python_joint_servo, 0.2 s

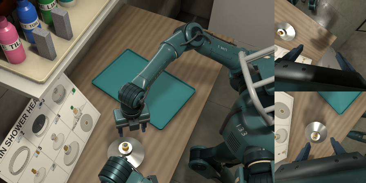R joints 126 -2 -111 66 -49 87 131, 471 51 165, 1 0 -100, -94 -33 -1, 67. L joints 144 43 -126 74 -56 104 -157, 471 332 261, 0 0 -100, 0 100 0, 110. Torso joints 244. Base. Camera 382 638 1221, 7 -58 -81, -99 -10 -1
right.servo_j([2.192, -0.029, -1.937, 1.152, -0.859, 1.523, 2.281])
right.gripper.move(0.067)
left.servo_j([2.509, 0.753, -2.206, 1.295, -0.978, 1.824, -2.739])
left.gripper.move(0.110)
torso.move(0.244)
base.move(0.000, 0.000, 0.000)

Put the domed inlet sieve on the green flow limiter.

right.servo_j([2.268, 0.049, -1.906, 1.270, -0.829, 1.547, 2.325])
right.gripper.move(0.070)
left.servo_j([2.508, 0.753, -2.206, 1.293, -0.978, 1.824, -2.740])
